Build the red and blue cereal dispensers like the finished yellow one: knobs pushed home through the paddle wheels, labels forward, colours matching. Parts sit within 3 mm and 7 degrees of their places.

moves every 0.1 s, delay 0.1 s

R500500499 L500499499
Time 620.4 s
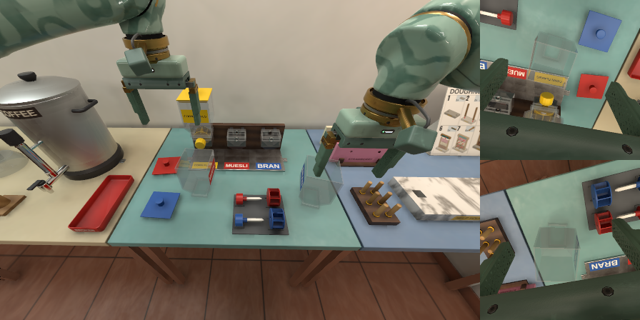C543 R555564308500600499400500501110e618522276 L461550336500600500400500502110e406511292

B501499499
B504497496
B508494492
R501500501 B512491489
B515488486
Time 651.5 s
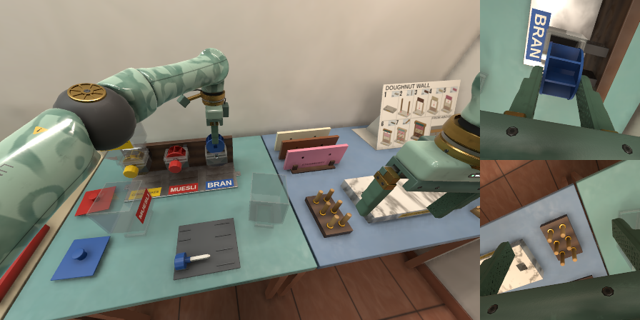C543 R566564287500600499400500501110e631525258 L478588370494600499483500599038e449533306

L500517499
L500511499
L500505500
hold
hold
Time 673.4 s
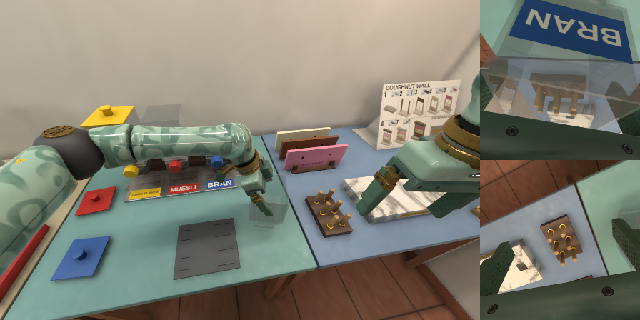C543 R566564287500600499400500501110e631525258 L522605325547588495511500599110e428548305

L499499500501499500488
hold
L500499499500500500500
hold
hold
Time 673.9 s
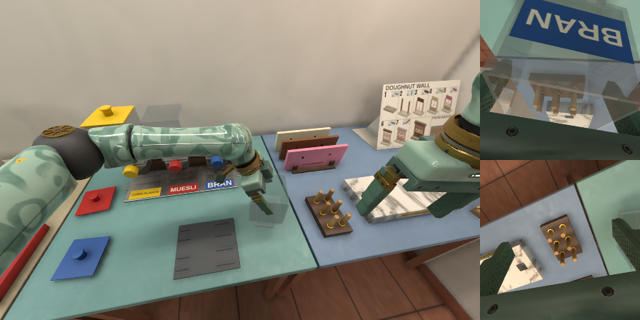C543 R566564287500600499400500501110e631525258 L522605325547588495511500599102e428547305

L500499500500500500496
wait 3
L499491500
L499481501500498500500
L496469508500490500500
L493459516500481500500
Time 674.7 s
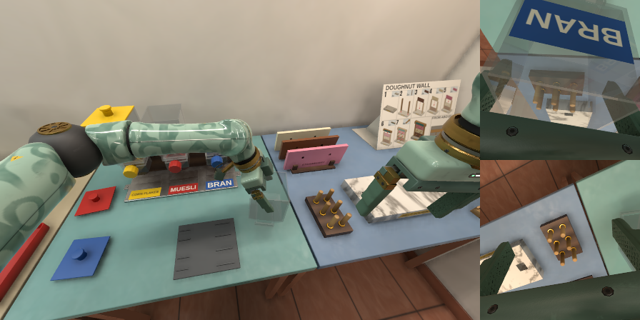C543 R566564287500600499400500501110e631525258 L522599325547588497507500600102e427542305

L488454522500474500500
L484454526500469500500
L480456530500466500500
L477460531500465500500
L474463532501464500500e497460489
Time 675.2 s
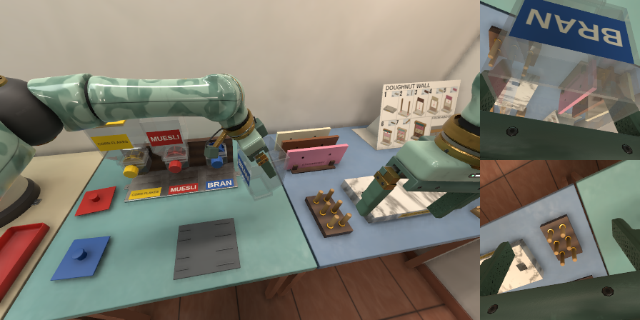C543 R566564287500600499400500501110e631525258 L514577338543588520459500591102e423526303

L471466532501464500500
L468469532500464500500
L466473532500463500500
L463478533500463500500
L461483532500464500500
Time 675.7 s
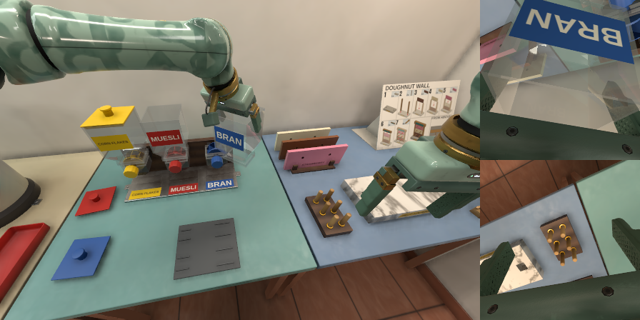C543 R566565287500600499400500501110e631526258 L498560356521588543410500544102e423508297

L461491530501466501500
L463499527501469501500
L474507518500479500500
L486511509500490500500
L495508503500496500500
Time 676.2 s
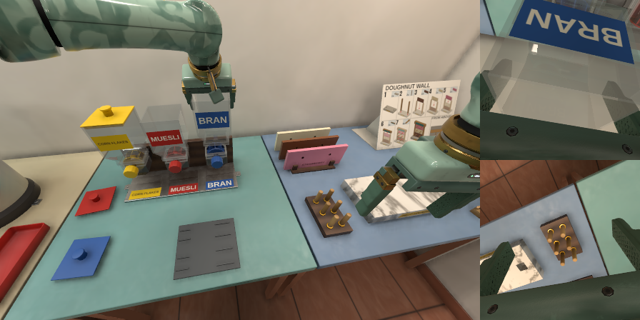C543 R566565287500600499400500501110e631525258 L478557371493588547401500485102e428504297

L499502500
hold
hold
L500505498
L501512498501501501500
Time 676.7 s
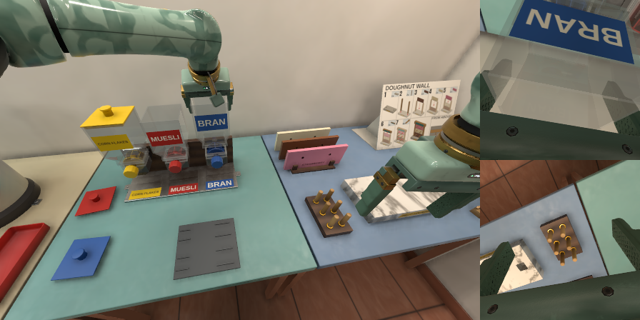C543 R566564287500600499400500501110e631526258 L477560372492588547401500483102e428505297

L501516498
L500516499500500500500e501505503
L499513499e501503502
L500509499e501502501
L500505499
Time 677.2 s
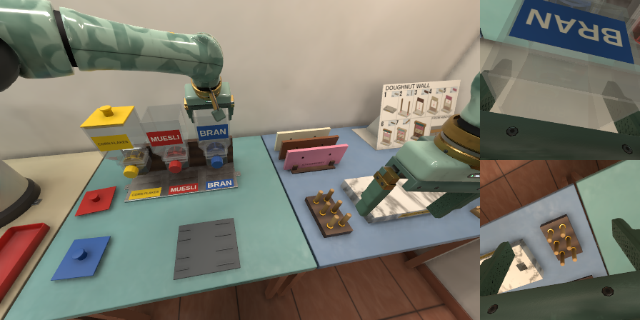C543 R566564287500600499400500501110e631525258 L477568371492587548401500484102e429507298

L500502499
L500502499
hold
hold
L500502499500500500510
hold
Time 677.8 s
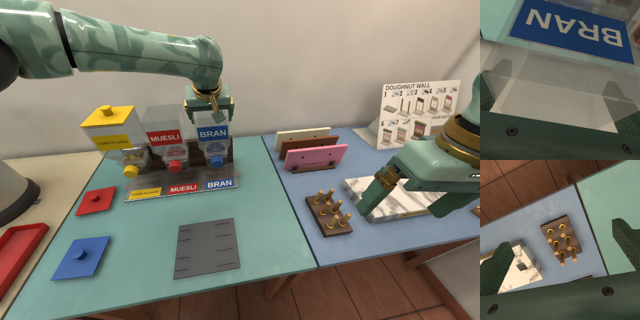C543 R566564287500600499400500501110e631525258 L477568371492587548401500484107e428507298

L500502500
hold
hold
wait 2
L501492493
L502482485
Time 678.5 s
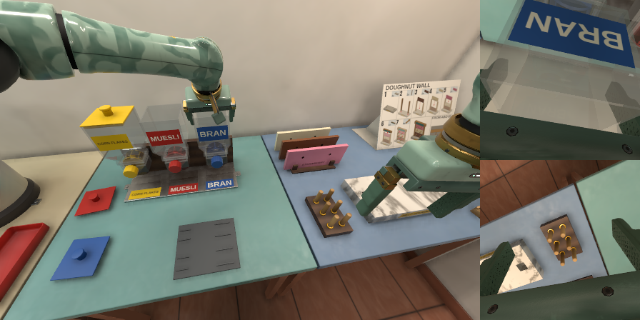C543 R566564287500600499400500501110e631525258 L477568371492587548401500484110e428506298

L504471476
L503464470
L498470470499500500500
L489483472
L472498472498499500500
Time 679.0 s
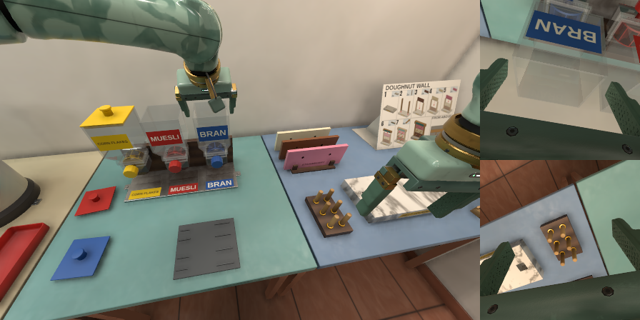C543 R566564287500600499400500501110e631525258 L478554357492587548401500484110e422495290

L457510470496498500493
L449517471496498499500
L446521474496499499494
L445523476496499499500
L445524479496498499493
